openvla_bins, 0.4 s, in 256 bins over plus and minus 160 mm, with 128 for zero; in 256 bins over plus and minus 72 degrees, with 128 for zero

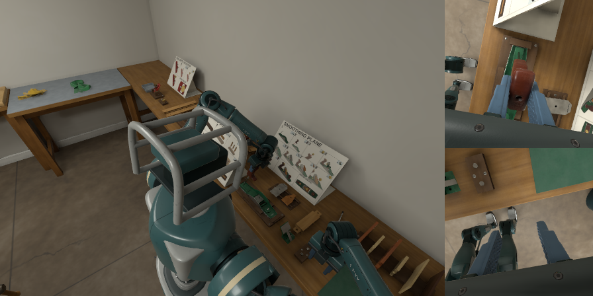R 335 400 743, -1 76 65, 57 54 -63, 50. L 158 101 1066, -18 55 81, 82 -36 44, 23. Base. Camera 1826, 0 -76 -65

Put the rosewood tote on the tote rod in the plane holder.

128 128 128 128 128 128 116 126 134 137 128 128 128 0 128 128 128
